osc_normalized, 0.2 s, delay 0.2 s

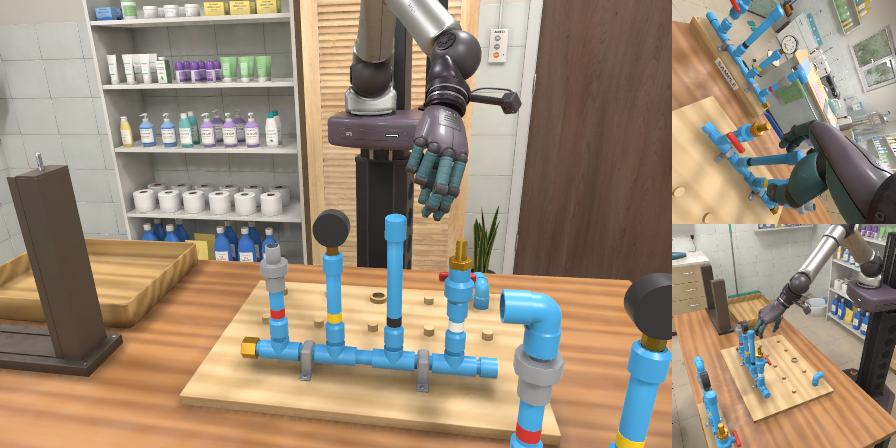R 692 285 1025, 14 -31 -94, 93 36 2, 54, tips 15 12 125, 23 81 125, 6 81 125, -10 40 66, -21 39 59. Base. Camera 1358 402 1243, -87 -35 -35, -36 93 -3

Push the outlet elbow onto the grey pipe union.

[-0.158, 0.075, -0.149, -0.006, -0.041, -0.224, -0.13, 0.000, 0.000, 0.000, 0.000, 0.000, 0.000, 0.000, 0.000, 0.000, 0.000, 0.000, 0.000, 0.000, 0.000, 0.000, 0.000, 0.000, 0.000]
